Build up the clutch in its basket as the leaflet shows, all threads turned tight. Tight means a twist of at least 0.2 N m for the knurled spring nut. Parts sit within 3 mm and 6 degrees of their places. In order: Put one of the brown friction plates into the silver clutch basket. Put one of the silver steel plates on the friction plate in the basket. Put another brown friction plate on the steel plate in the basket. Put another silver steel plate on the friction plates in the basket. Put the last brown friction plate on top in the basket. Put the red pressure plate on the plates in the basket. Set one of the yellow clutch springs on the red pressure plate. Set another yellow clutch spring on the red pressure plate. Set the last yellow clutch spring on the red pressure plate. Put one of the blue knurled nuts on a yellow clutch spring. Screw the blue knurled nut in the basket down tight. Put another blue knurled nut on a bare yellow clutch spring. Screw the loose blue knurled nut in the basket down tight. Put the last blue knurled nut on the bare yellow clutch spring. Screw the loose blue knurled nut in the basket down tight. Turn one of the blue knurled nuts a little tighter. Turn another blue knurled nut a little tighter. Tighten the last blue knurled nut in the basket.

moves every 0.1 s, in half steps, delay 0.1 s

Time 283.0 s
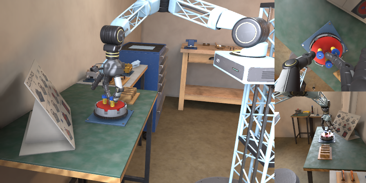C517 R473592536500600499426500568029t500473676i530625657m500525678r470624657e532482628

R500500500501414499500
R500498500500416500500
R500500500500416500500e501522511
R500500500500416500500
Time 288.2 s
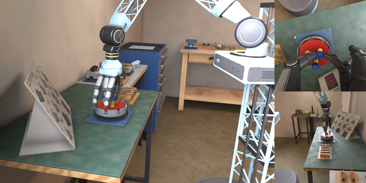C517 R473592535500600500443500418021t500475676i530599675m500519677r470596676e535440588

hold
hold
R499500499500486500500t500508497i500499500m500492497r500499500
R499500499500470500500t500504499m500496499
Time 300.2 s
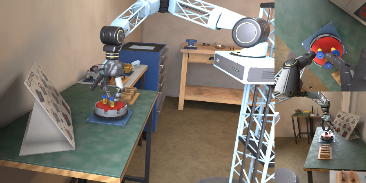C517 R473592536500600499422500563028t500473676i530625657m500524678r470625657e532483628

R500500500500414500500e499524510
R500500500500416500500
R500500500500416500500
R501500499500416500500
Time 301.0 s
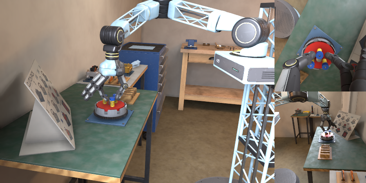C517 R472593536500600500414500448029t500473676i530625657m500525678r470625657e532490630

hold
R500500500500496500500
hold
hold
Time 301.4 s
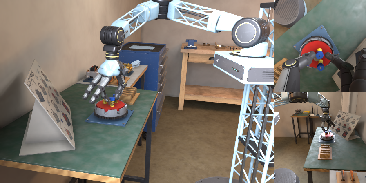C517 R472593536500600500426500433029t500472676i530625657m500525678r470625657e532491630

R500500500500512500500m500499500e500506503
R500500500500528500500t500504500m500496500
R500500500500552500500
R499500501500572500500t500501500m500496500
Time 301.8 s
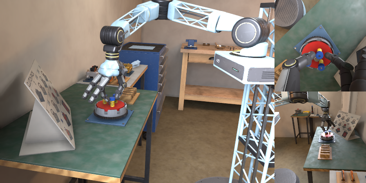C517 R472593536500600500417500444026t500474676i530625657m500523678r470625657e532490630

R500500500500582500500t500501499i500499501m500498499r500499501
R500500500499584501500t500505498i500495505m500494497r500496504
R500498500499586501500t500508498i500493506m500489496r500493506e503486497
R500498503500586500500t500507498i500492507r500492506
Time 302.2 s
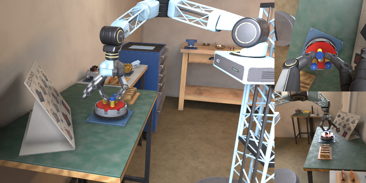C517 R472593536500600500400500499022t500475675i530622659m500520677r470623659e532486629

R500500503500584500500t500508498i500491507m500490497r500492506
R500498500500584500500i500493505m500489497r500492506
R501498501499586501500i500494504r500492505e501482493
R501500501499588501500i500496503r500492505
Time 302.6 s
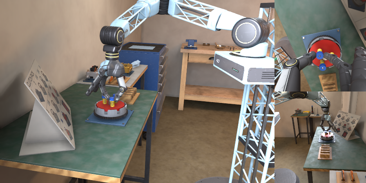C517 R472593536500600500418500557020t500476675i530611668m500520677r470613666e532483627

R501500501500588500500i500495503m500489496r500492505
R501500499500588500500r500492505
R501500499500588500500i500498501r500492505
R503498500500588500500i500497501r500491504e502480491
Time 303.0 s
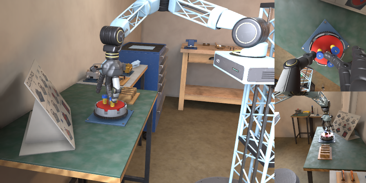C517 R472593536500600500468500595020t500476675i530605672m500520677r470603672e532477625

R501498499500588500500
R503500500499588501500i500496502r500496502
R503500500499588501500i500494503
R503498497500588500500
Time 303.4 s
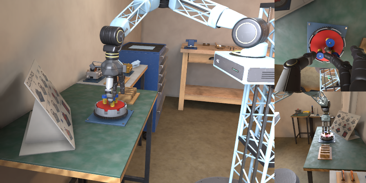C517 R473593536500600500530500595020t500476675i530602673m500520677r470595676e533472622

R503498497500588500500
R503498497500588500500i500497501e501476484
R503498497500588500500
R501500496500588500500
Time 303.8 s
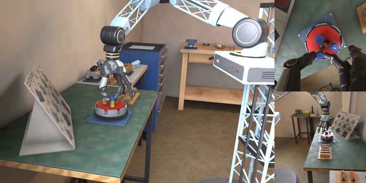C517 R473593536500600500581500559020t500476675i530596676m500520677r470595676e533467618

R501498496499586501500
R501498496499586501500
R501498496500588500500
R500500494500590500500
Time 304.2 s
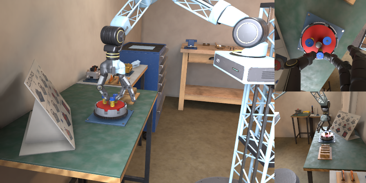C517 R473593536500600500600500500020t500476675i530595676m500520677r470595676e533460613

R500498494500592500500
R498498496499592501500e503472473
R498498496499592501500
R500498497500590500500
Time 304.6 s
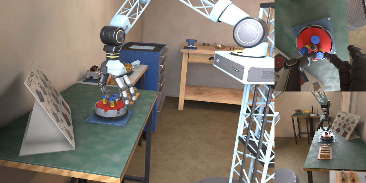C517 R473593536500600500579500439020t500476675i530595676m500520677r470595676e533454607

R498498496500592500500
R498498496500594500500
R497498497500596500500
R497498497500596500500
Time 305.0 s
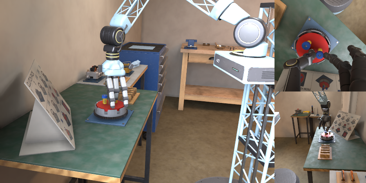C517 R473593535500600500524500403020t500475676i530595676m500519677r470595676e534447598

R499498499500596500500e505472459
R499498499501596501500
R499498499501596501500
R499498499500566500500
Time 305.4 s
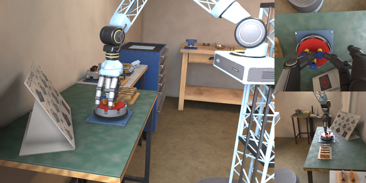C517 R473593535500600500456500410020t500475676i530596676m500519677r470595676e535441589

R499498499499528501500
hold
R500498500500500500500
hold
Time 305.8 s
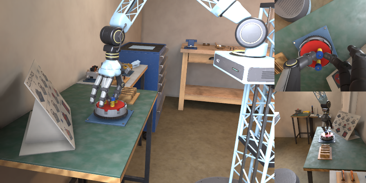C517 R472593535500600500438500422020t500475676i530595676m500519677r470595676e535440587

R497498500500498500500i500499500m500492497
R500498500500490500500t500503499m500497499
R500498500500478500500t500499500i500501500m500501500
R500498500500450500500i500501500
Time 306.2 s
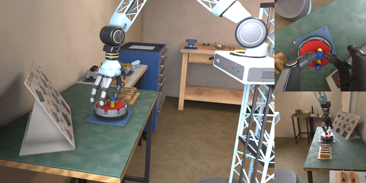C517 R473593535500600500441500419021t500475676i530594676m500519677r470595676e535441588

R501500499500420500500t500499500
R501502499500404500500t500499500m500501500
R500502500500402500500t500499500m500502500
R501500501500404500500
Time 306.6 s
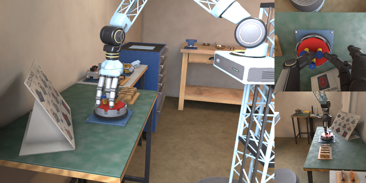C517 R473593535500600500494500400025t500472676i530596676m500520677r470595676e534446596

R501500501500404500500
R501500501500406500500
R501502501501406499500i500514492m500502500r500514492
R501500501501408499500t500501500i500519489m500503501r500519489
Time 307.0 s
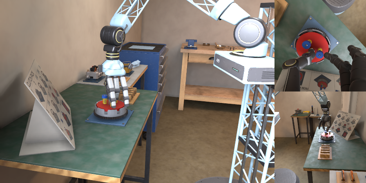C517 R473592535500600500558500419027t500472676i530596676m500522677r470595676e534452604

R500500500500408500500i500520488r500520488e497536540
R500500500500408500500i500516489r500517488
R501500501500410500500i500510492m500501500r500511491
R500500500500410500500i500506495r500507494
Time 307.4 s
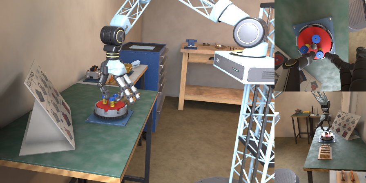C517 R473593536500600500596500473029t500473676i530620661m500525678r470619662e533459612

R501500501500412500500
R501502501500412500500i500503497
R500500500500412500500r500501499e499534528
R500500500500412500500
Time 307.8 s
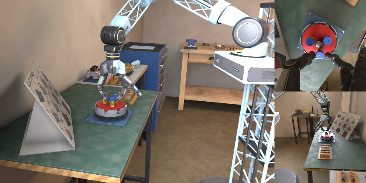C517 R473593536500600500593500535029t500473676i530623659m500525678r470624657e533465617

R499500501500412500500i500504497
R500500500500412500500
R500500500500414500500i500502498
R500500500501414499500e497532519
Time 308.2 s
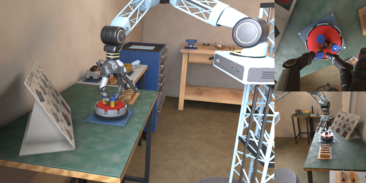C517 R473592536500600500554500584029t500473676i530625657m500525678r470624657e533471621

R499500499501412499500
R499502499500412500500
R499500501500412500500
R500500503500412500500
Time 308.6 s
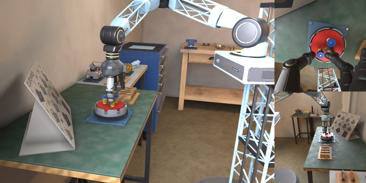C517 R473593536500600500494500600029t500473676i530624657m500525678r470624657e532477625

R500500500500412500500e499528516
R499500499500412500500
R499500499500422500500
R500500497500452500500
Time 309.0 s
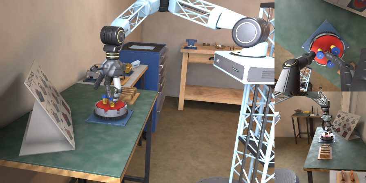C517 R473593536500600500436500577028t500473676i530624657m500524678r470625657e532481627

R500500500500482500500
hold
Rm500502501
hold
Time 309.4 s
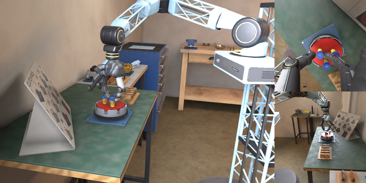C517 R473592536500600500426500567028t500473676i530624657m500524678r470625657e532482627

R500502503
R499502504
Rm500503500
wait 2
R500500503m500505501
R500500503500504500500t500502500m500501501
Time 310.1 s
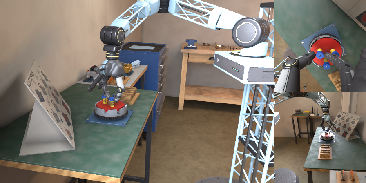C517 R473592536500600500426500567027t500473676i530624657m500523677r470624657e532482628

R500500503500514500500
R500502503500528500500t500504499i500499501m500497499r500499501
R500502500500552500500t500506498i500494505m500493498r500494505
R500500500499574499500t500509497i500493506m500489496r500493506e500488492
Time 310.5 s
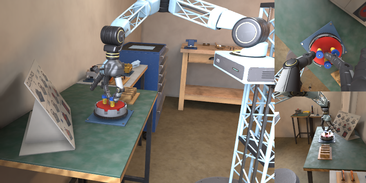C517 R473593537500600500441500581023t500474676i530623659m500520677r470623658e532480627

R499498499500586500500i500492506r500492506
R500500500500588500500t500509497i500492506m500491497r500492506
R500498500500586500500i500492506r500492506
R500498500499586501500i500492505r500492505e502480491
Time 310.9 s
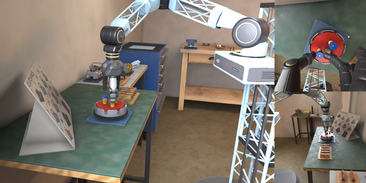C517 R473593536500600500499500600020t500476675i530613666m500519676r470613666e532475624

R500500500500586500500i500492505m500490497r500492505
R500498500500586500500i500492505r500492505
R500498500500588500500i500492505r500492505
R501498499500588500500t500508498i500492504r500492504
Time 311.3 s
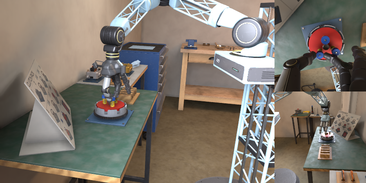C517 R473593536500600500558500582020t500476675i530603672m500519677r470603672e533471621

R500498497500588500500r500493504
R500500500500590500500i500496502r500494503
R500498500500590503500i500496502e502474480
R501500499501590501500
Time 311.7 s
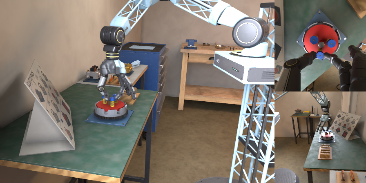C517 R473593536500600500595500531020t500476676i530597676m500520677r470596676e533464617

R500500497500588500500
R500498497500588500500
R500498500499588501500
R500500500500590500500
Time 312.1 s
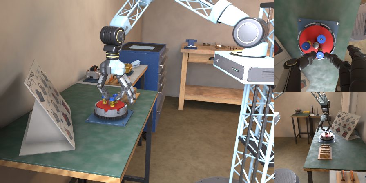C517 R473593536500600500595500468020t500476676i530595677m500520677r470595676e533458611

R500498500500590500500
R500498497500592500500
R500498497500592500500
R500500497500594500500
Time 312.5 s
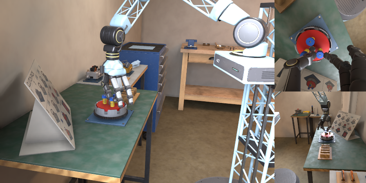C517 R473593536500600500555500417020t500476676i530595677m500519677r470595676e534451604

R499498499500594500500e504472463
R500498497500594500500
R500498500500594500500
R499498499501588501500
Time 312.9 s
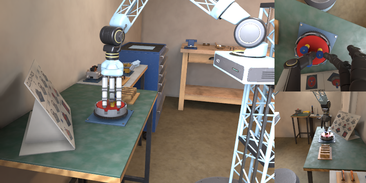C517 R473593535500600500490500400020t500476676i530595677m500519677r470595676e534445595

R499498499501570501500
R499498499500550500500
R501498499500540500500
R501498499500538500500
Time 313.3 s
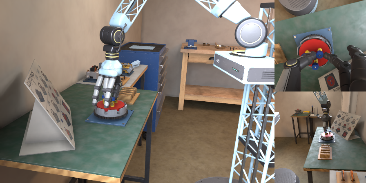C517 R472593535500600500451500413020t500475676i530595677m500519677r470595676e535441589

R501500499500538500500e504482466
R501498499500532500500e506474449
R500498497500518500500
hold
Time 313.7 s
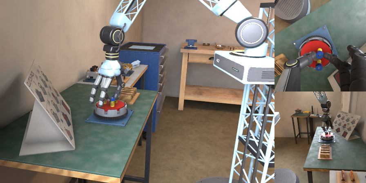C517 R472593535500600500433500426020t500475676i530595677m500519677r470595676e536438581

hold
hold
R500498500500496500500t500505498m500494498
R500498500500486500500t500501500m500499500
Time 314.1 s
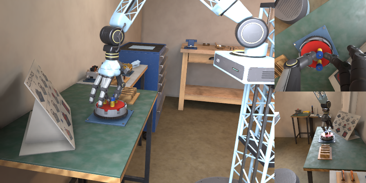C517 R472593535500600500433500426020t500475676i530595677m500519677r470595676e536438581

R501500499500452500500t500499500m500501500
R501500499500418500500
R501500501500402500500t500500499m500501500
R499500501500400500500t500500499m500502500
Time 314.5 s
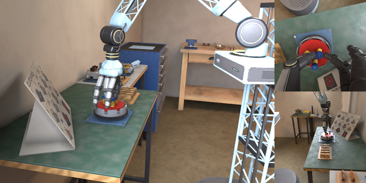C517 R473593535500600500476500403024t500473676i530595677m500520677r470595676e535441588

R500500500500402500500t500498500m500503500
R501502501500402500500t500497500
R501502501500404500500
R501502501499404499500t500499500i500509496m500502500r500508496
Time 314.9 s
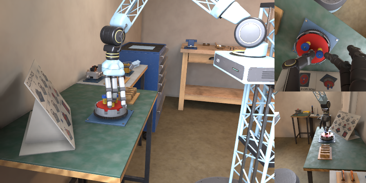C517 R473593535500600500545500411029t500471676i530595677m500523677r470595676e534446597

R500500500500406500500i500517491m500503501r500517491
R501500501500406500500t500501500i500517490r500517490
R500500500500406500500i500513491r500515490
R501502501501408499500i500511491r500512491
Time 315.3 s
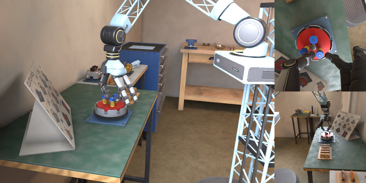C517 R473593536500600500591500459031t500471676i530612667m500525678r470613666e534453606

R500500503500410500500i500510492m500501500r500510492e496536537
R500500503500410500500i500508493r500507494
R500500503500410500500i500506496
R500500500500410500500
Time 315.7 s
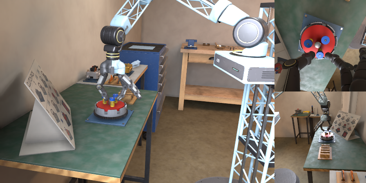C517 R473593536500600500597500523031t500471676i530623658m500526678r470623658e533460613

R500502497500410500500r500501499
R499502501500410500500r500501499e499536528
R499500501500414500500
R500500503500444500500
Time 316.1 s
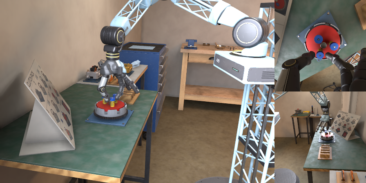C517 R473593536500600500564500577032t500471676i530624657m500526678r470624657e533467618

R503500500500478500500
R501500499
hold
Rt500502500m500499500
Rt500505500m500495500
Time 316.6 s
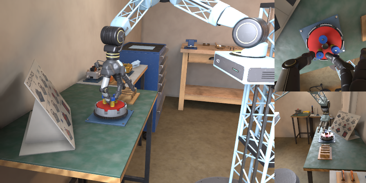C517 R473593536500600500556500583031t500472676i530624657m500526678r470625657e533467619

Rt500505500
R501500501t500505500m500495500
Rt500500499m500495500
Rt500499500m500495500
Rt500505498m500495498
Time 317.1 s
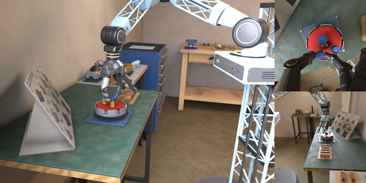C517 R473593536500600500556500583023t500474676i530624657m500520679r470625657e533467619

Rt500516495i500495504m500481492r500495505
Rt500526490i500493506m500468484r500493506
Rt500528488i500492506m500464480r500493506
Ri500492506m500463480r500490508
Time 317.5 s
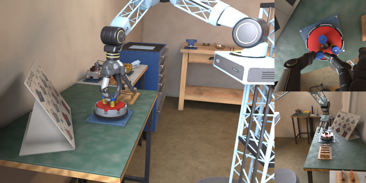C517 R473593536500600500557500582019t500477676i530618662m500519677r470616664e533467619

Ri500492506r500494505
Ri500492505r500495503
R501498501500506500500i500492505r500497502
R501498501500514500500i500492505r500496502
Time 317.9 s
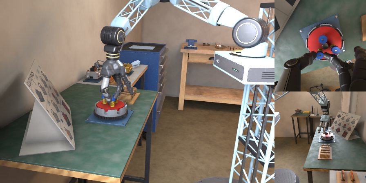C517 R473593536500600500558500582018t500477676i530608669m500518677r470609669e533467619

R501498501500524500500i500492505r500495503
R501498501500532500500i500492505r500495503
R501498501500536500500t500527488i500493503r500495503
R503498500500538500500
